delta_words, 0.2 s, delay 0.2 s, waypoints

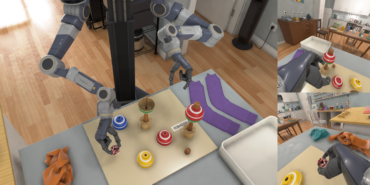R -106 933 463, 51 73 -45, -67 0 -75, 17, tips 15 25 124, 15 70 125, 6 44 64, -10 41 57, -22 41 52. L 175 766 685, -26 71 -66, -93 -1 36, 29, tips 15 -17 124, 15 -77 126, 7 -44 74, -10 -41 66, -22 -39 59. Base. Camera 1016, 0 77 64, 100 0 0

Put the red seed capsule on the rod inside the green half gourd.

R right 33 up 79 away 40 tipaway 0 close 14t501512497i502487497m500501499r500500500l500500499 L right 0 tipleft 1 open 1t500500500i499500500m500500500r500500499l500500500 B500500500
